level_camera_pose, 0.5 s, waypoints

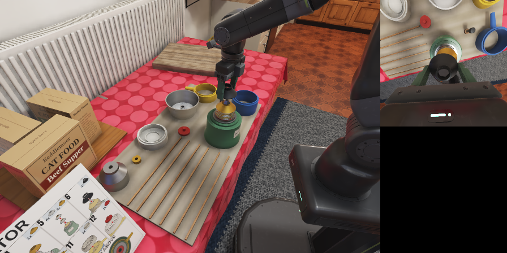R 130 433 638, 0 100 0, 64 0 77, 71. Base. Camera 687, 0 69 72, 100 0 0
R533608410500600500564500577071 B500500500

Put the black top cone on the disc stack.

R535611411500600500564500577066
